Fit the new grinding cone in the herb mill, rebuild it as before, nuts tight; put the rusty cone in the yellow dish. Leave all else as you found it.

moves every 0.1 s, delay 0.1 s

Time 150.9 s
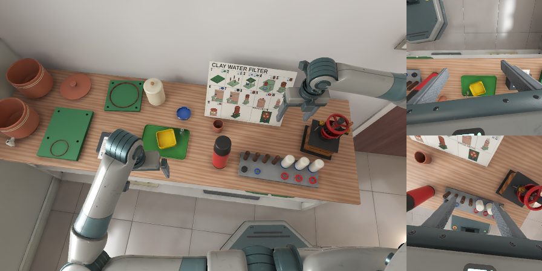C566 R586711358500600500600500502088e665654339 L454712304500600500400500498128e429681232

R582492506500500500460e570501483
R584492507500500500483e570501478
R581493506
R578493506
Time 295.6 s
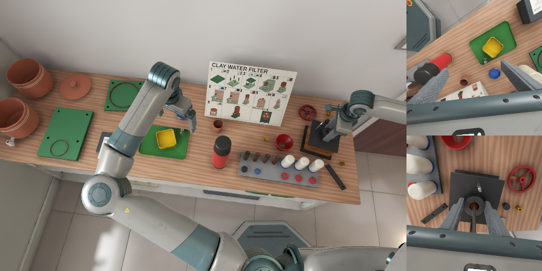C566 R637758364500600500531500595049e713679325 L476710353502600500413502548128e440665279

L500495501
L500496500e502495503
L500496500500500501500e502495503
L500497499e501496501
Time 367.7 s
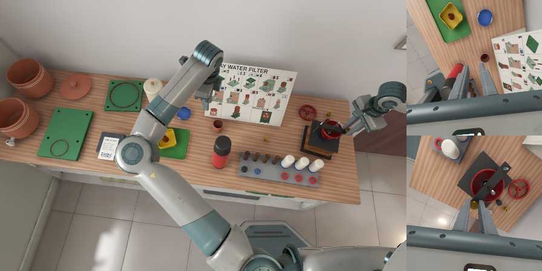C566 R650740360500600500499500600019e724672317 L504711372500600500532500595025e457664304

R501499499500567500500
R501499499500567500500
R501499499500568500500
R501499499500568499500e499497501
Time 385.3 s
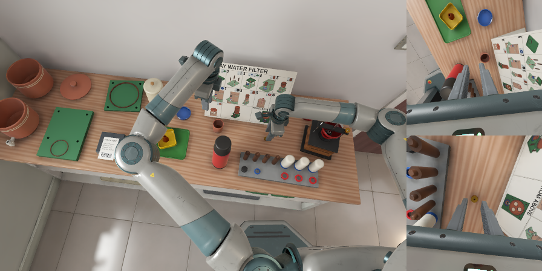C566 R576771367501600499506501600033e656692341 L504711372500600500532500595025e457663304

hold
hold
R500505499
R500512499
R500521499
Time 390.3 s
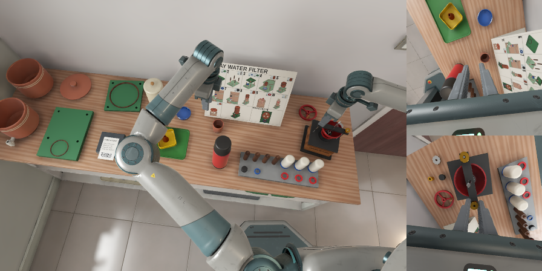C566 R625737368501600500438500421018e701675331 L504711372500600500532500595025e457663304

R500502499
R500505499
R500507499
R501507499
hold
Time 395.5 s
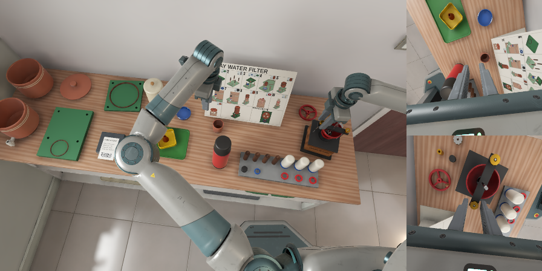C566 R625740368500600500504500400030e702675331 L504711372500600500532500595025e457663304

R501499499500436500500e500501500
R500499499500434500500
R500499499500433500500
R500499499500433500500
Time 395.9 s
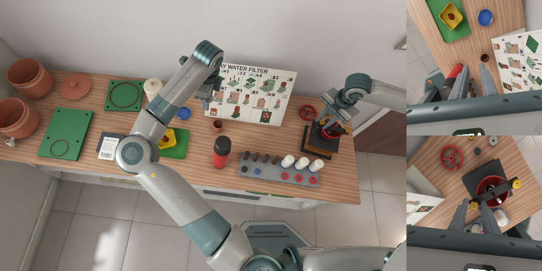C566 R625740368500600500566500424030e702675331 L504710372500600500532500595025e457663304

R501499499500432500500e498502501
R501499499500432500500
R501499499500433500500
R501499499500433500500e498500501 Le502501502
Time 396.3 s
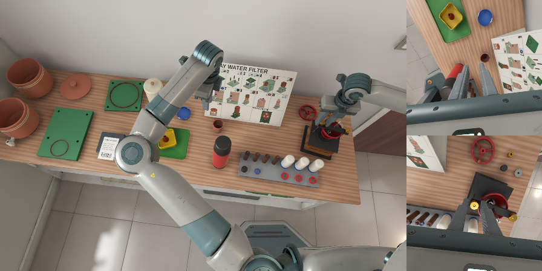C566 R625740368500600500600500509030e702676331 L504710372500600500532500595025e457663304

R501499499500433500500
R501499499500433500500
R501499499500433500500
R501499499500433500500e498502501
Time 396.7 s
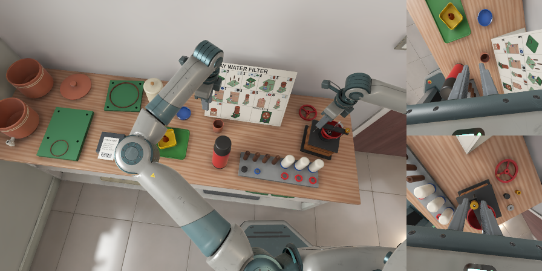C566 R625740368500600500569500573030e702676331 L504711372500600500532500595025e457663304

R501500499500432500500
R500499499500432500500
R500500499500433500500e497501501
R500499499500433500500
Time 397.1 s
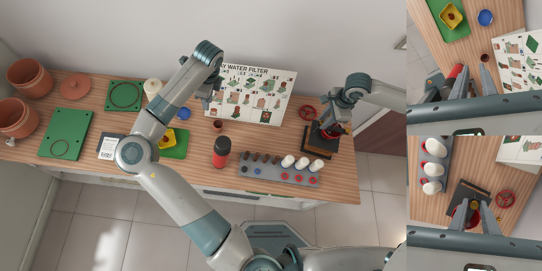C566 R625740368500600500492500600030e702677331 L504711372500600500532500595025e457663304

R501499499501433500500
R501499499500433500500e500501500
R501499499500433500500
R501499499500433500500
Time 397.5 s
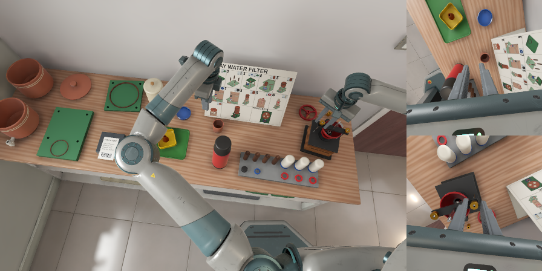C566 R625740368500600500421500561030e702677331 L504710372500600500532500595025e457663304

R501500499500433501500e499500500
R501500499500449501500
R501499499500472500500
R501499499500490500500
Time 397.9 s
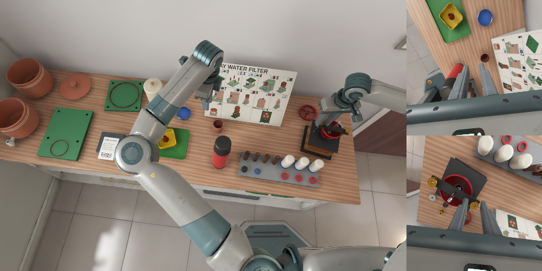C566 R625740368500600500402500483030e702676331 L504711372500600500532500595025e457663304

hold
R500499499
R500499499500500500470
hold
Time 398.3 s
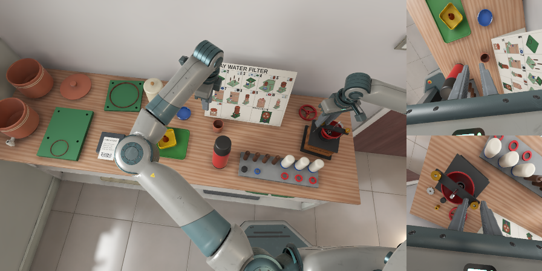C566 R625740368500600500402500478030e702676331 L504711372500600500532500595025e457663304

hold
hold
R501499499501501500500
R501499499501517500500
R501499499500540500500
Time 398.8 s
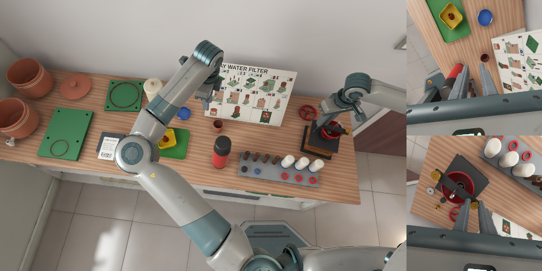C566 R625740368500600500402500480019e702676331 L504711372500600500532500595025e457663304

R501499499500558500500
R501499499500565500500e499501500
R501499499500566500500
R501499499500567500500
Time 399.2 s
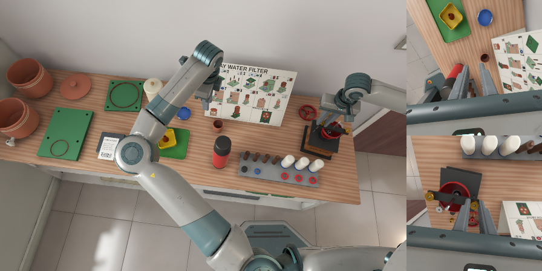C566 R625740368500600500407500537019e702677331 L504711372500600500532500595025e457663304

R501499499500567500500e498499501
R501499499500568500500
R501499499500568500500
R501499499500567500500
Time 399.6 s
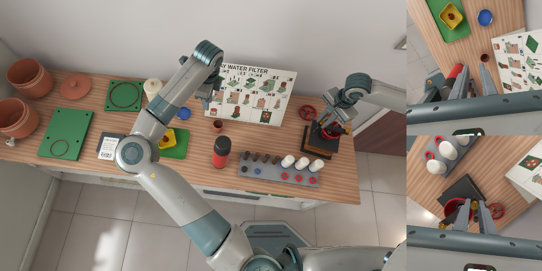C566 R625740368500600500475500597019e702676331 L504710372500600500532500595025e457663304

R501499499500567500500e498499501
R501499499500567500500
R501499499500568500500
R501499499500568500500e498499501 Le502502502
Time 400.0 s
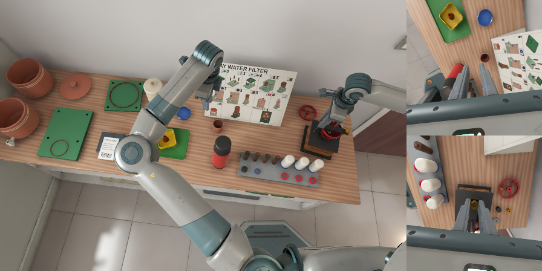C566 R625740368500600500546500589019e702676331 L504710372500600500532500595025e457662304

R501499499500567500500
R501499499500567500500
R501499499500567500500
R501499499500568500500e497499501 Le502500502
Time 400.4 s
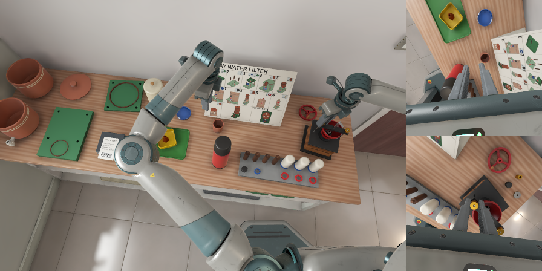C566 R625740368500600500597500526019e702676331 L504711372500600500532500595025e457663304

R501499499500567500500
R501499499500567500500
R501499499500567500500e498500501
R501499499500568500500
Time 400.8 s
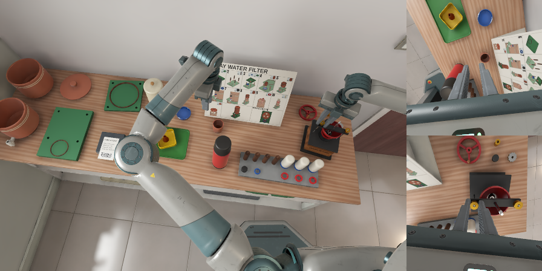C566 R625740368500600500578500437019e702676331 L504711372500600500532500595025e457662304

R501499499500568500500e498499501
R501499499500567500500
R501499499500551500500
R501499499500528500500
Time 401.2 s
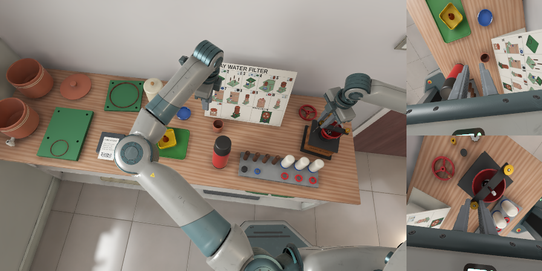C566 R625740368500600500516500401019e702675331 L504711372500600500532500595025e457662304

hold
hold
hold
R501499499500500500511
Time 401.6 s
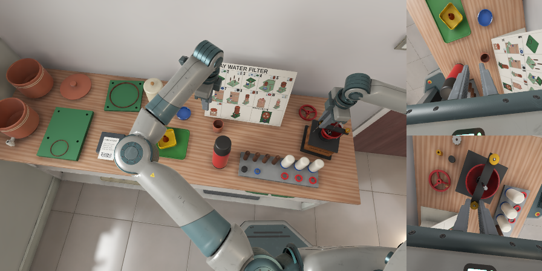C566 R625740368500600500491500400019e702675331 L504711372500600500532500595025e457662304

hold
hold
hold
R500499499500499500500
R500499499500483500500e498498501 Le502502502
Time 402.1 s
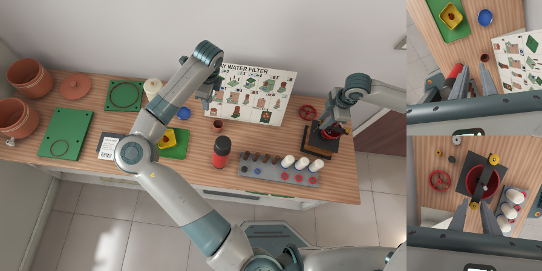C566 R625740368500600500491500400030e702675331 L504711372500600500532500595025e457662304

R500499499500461500500
R501499499500443500500
R501499499500435500500
R501499499500433500500e500501500
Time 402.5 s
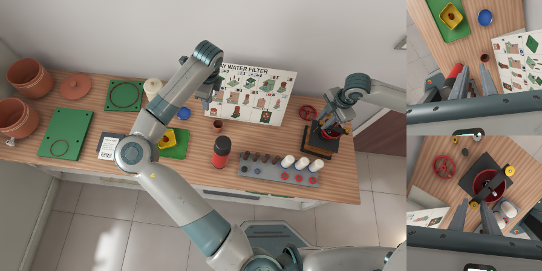C566 R625740368500600500548500412030e702675331 L504710372500600500532500595025e457662304

R501499499500433500500
R501499499500433500500
R500499499500433500500
R500499499500432500500e498501501
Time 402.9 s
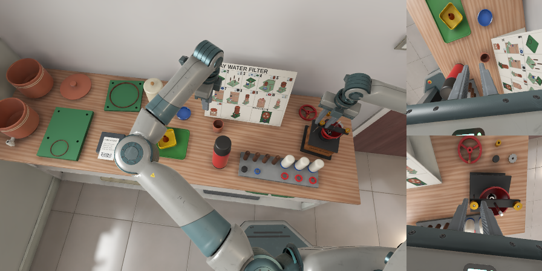C566 R625740368500600500594500467030e702675331 L504711372500600500532500595025e457662304

R500499499500432500500 Le503504504
R501499499500433500500
R501500499500433500500
R501499499500433500500e498501501
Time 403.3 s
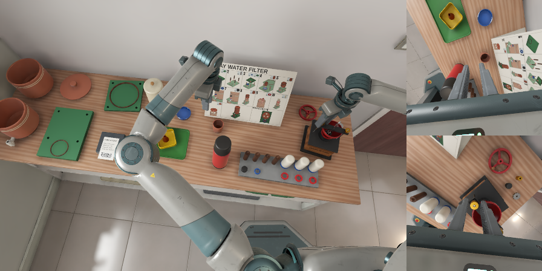C566 R625740368500600500588500548030e702676331 L504711372500600500532500595025e457663304

R501499498500433500500
R501499498500433500500
R501500499500432500500e498500501 Le502502502
R501500499500432500500
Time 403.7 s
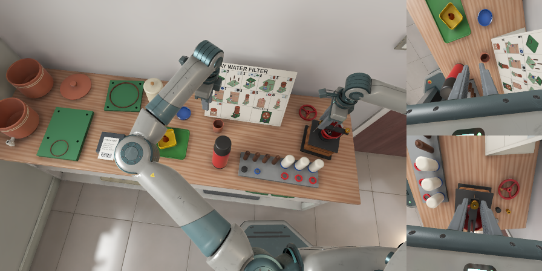C566 R625740368500600500513500599030e702676331 L504711372500600500532500595025e457663304

R500499499500433500500
R500498499500433500500
R501499499501433500500e498502501
R501499499501433500500
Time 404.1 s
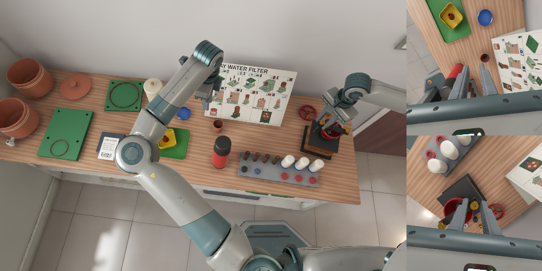C566 R625740368500600500435500576030e701677331 L504710372500600500532500595025e457663304

R501500499500433500500
R501499499500449500500
R500499499500472500500
hold
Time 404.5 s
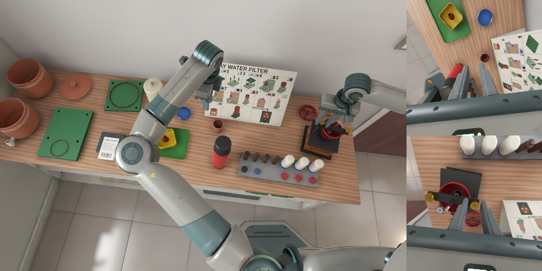C566 R625740368500600500402500522030e702677331 L504711372500600500532500595025e457663304

R500499499500498500500
hold
hold
R501499499500500501470
hold
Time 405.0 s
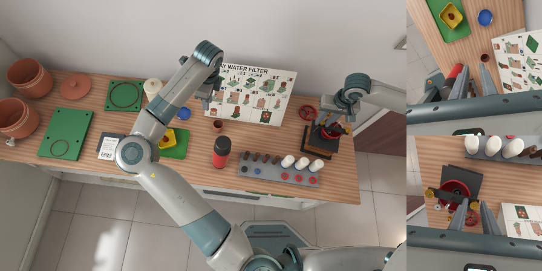C566 R625740368500600500402500520030e701677331 L504711372500600500532500595025e457663304

hold
hold
hold
hold
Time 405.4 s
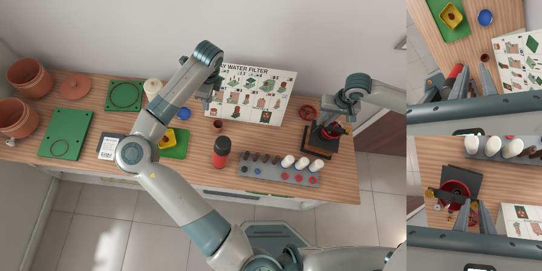C566 R625740368500600500402500520019e702677331 L504711372500600500532500595025e457663304

R501499499500501500500
R501499499500517500500e498497501 Le502501502
R501499499500539500500
R501499499500557500500
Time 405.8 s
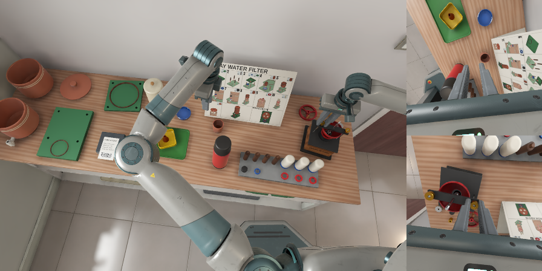C566 R625740368500600500408500539019e702676331 L504711372500600500532500595025e457663304

R501499499500565500500
R501499499500567500500e498500501
R501499499500567500500
R501499499500567500500
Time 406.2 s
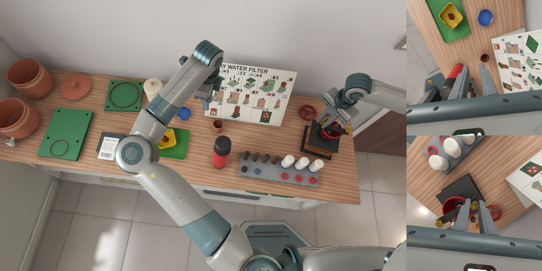C566 R625740368500600500455500589019e702677331 L504710372500600500532500595025e457663304

R501499499500568500500e497499501 Le502501502
R501499499500568500500
R501499499500568500500
R501499499500567500500e498500501
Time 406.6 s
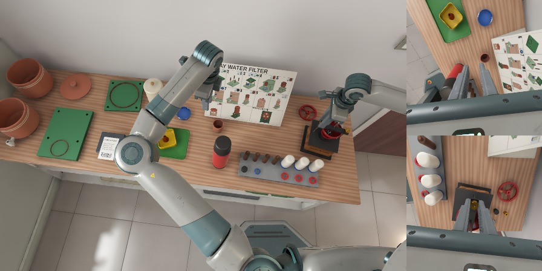C566 R625740368500600500546500589019e702676331 L504711372500600500532500595025e457663304

R501499499500567500500
R501499499500567500500
R501499499500567500500e498499501 Le502501502
R501499499500567500500
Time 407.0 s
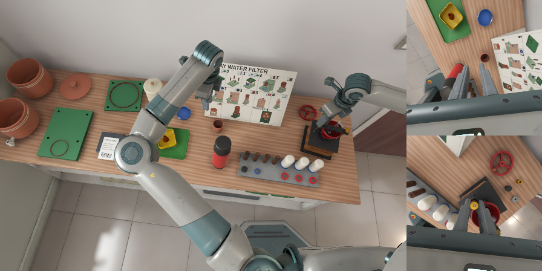C566 R625740368500600500597500526019e702676331 L504711372500600500532500595025e457662304

R501500498500568500500
R501499498500568500500e498500501
R501499498500567500500
R501499499500567500500
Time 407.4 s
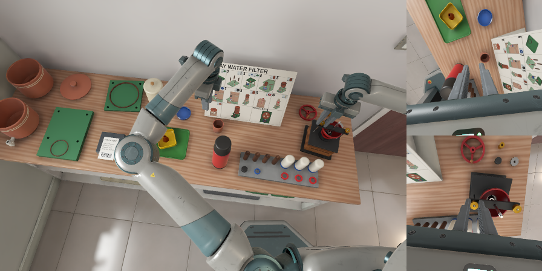C566 R625740368500600500584500445019e702676331 L504710372500600500532500595025e457662304

R500499499500567500500e498499501 Le502502502
R500499499500568500500
R500500499500567500500
R500499499500551500500
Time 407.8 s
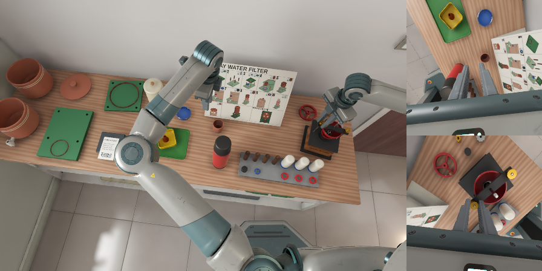C566 R625740368500600500526500403019e702675331 L504711372500600500532500595025e457662304

R500499499500528500500
hold
hold
hold
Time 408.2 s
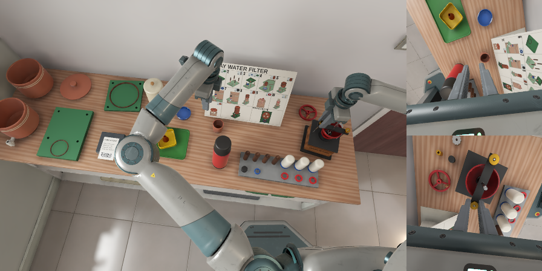C566 R625740368500600500491500400019e702676331 L504710372500600500532500595025e457662304

R500499499500500500511
hold
hold
hold
